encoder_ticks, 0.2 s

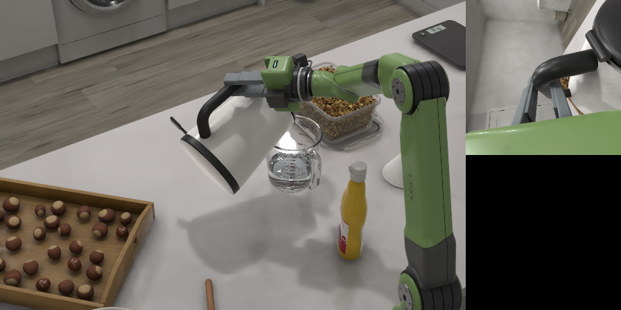R joints 22 18 109 -60 -65 -37, 526 -12 320, 82 53 -20, 0 -36 -93, 22. Camera -441 752 1141, 61 -49 -63, -63 -78 -1
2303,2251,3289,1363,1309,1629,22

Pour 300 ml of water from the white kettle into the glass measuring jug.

2295,2244,3291,1352,1325,1624,0
